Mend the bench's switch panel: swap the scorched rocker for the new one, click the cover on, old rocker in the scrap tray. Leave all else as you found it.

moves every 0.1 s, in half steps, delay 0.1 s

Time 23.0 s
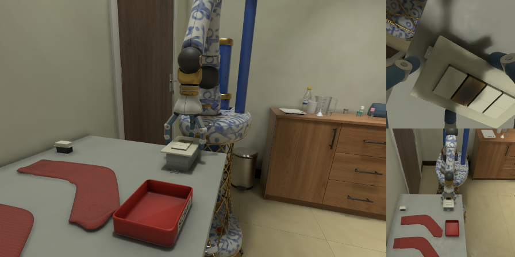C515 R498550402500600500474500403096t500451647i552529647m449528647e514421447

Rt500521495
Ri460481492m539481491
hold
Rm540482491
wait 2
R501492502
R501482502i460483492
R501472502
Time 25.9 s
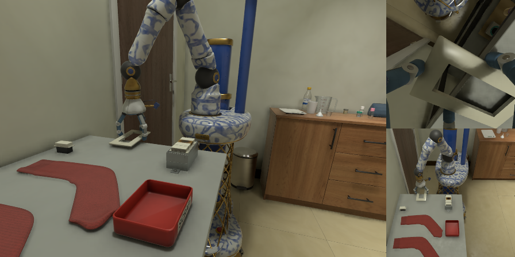C515 R443559443502600507474507404089t500456646i551526647m450526647e485427448

hold
hold
R500502500t500509498i478491498m522491498
R500504500t500501500i500500501m500500501
R500502500t500499500i501500500m499500500e504502491
R502500499t500499500i501501500m499501500
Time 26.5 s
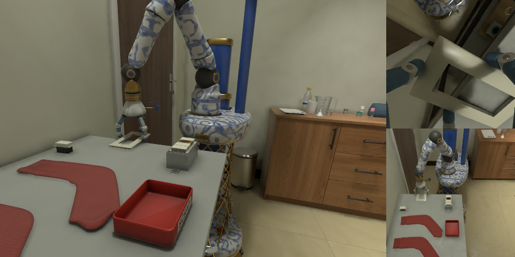C515 R443561443502600506474507404092t500455646i552527647m448526647e483429447

R501494498t500498500i501501500m499501500
R500482500t500498500i502502500m499501500
R500462500500502500500t500487500i507506500m494506500
R501442498499510502500t500480501i511509500m490509500
R508424491499532504500t500482501i509507500
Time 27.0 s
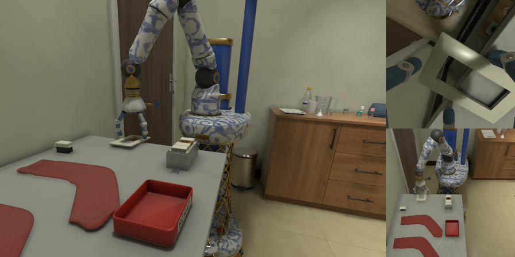C515 R443555443502600507473507404105t500447646i557531647m444530647e486427448

R518416482497552505500i503503500m496504500
R543440461495562506500i499500499m501500499
R566474439495566506500t500499499i497499499m503499499
R578494425497566505500i496499500m504498500
R580500423495566506500i497499500
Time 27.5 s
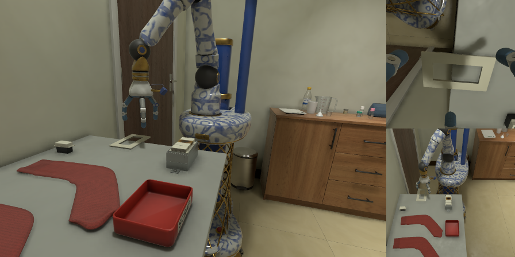C515 R452541435499600504435502424122t500433647i561535647m439535647e502419457

R580500425495566506500
R580502425495566506500
R580502425495566506500
R580502425493566506500
R579500427493564506500
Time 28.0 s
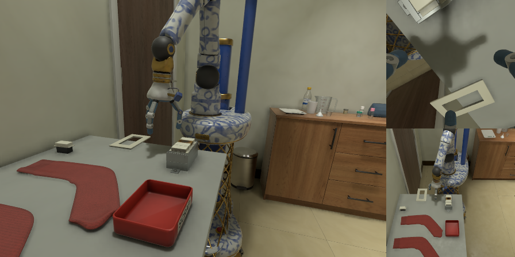C515 R472541415494600503403495475119t500433646i558534647m442534647e513419454

R575500428495560506500
R561502443497550503500
R544502458497536503500
R523500479496520501500
hold
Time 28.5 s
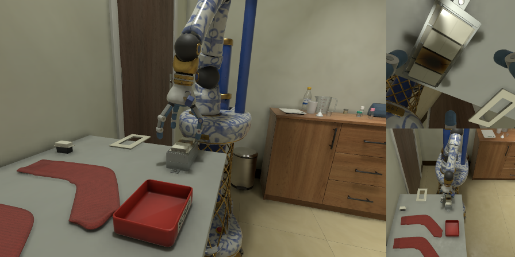C515 R490542398490599503404490524119t500433646i558534647m442534647e523421447

hold
hold
R498512501t500501500i498498500m502499499
R498524501t500507500i493496500m506496499
R498526501t500511500i490494500m510494500
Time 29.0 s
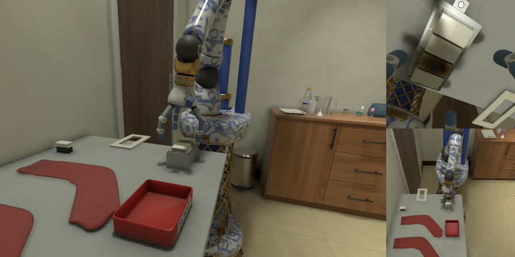C515 R490543398491600502404490526117t500433646i558533647m443533647e523422446

R500520500t500510500i489494500m511494500
R500512500t500507500i489494500m511494500
Rt500505500i489494500m511494500
Rt500505500i489494500m511494500
Rt500506500i490494500m511494500
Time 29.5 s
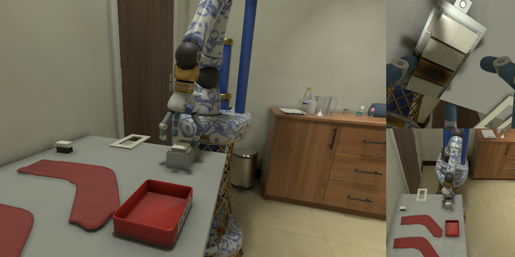C515 R490547398491600502404490526085t500446646i542524647m458524646e524423442

Rt500495500i490494500m510494500
Ri496497500m504498500
Rt500494500i496497500m504498500
Ri496498500m504498500
hold
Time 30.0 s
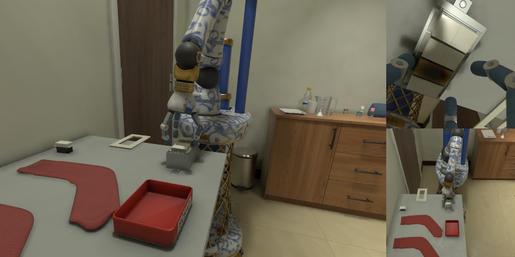C515 R490547398491600502404490526072t500441646i532518647m468519646e524423442

Ri495498500m504497500
Ri496498500m504497500
Ri496497500m504498500
Ri496497500m504498500
Ri496497500m504498500
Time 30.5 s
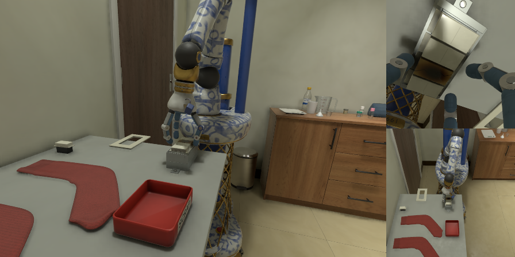C515 R490547398491600502404490526063t500441646i526515647m474515646e524423442

Ri496498500m504498500
Ri496498500m504498500
Ri496498500m504498500
Ri496498500m504498500
Ri496498500m504497500
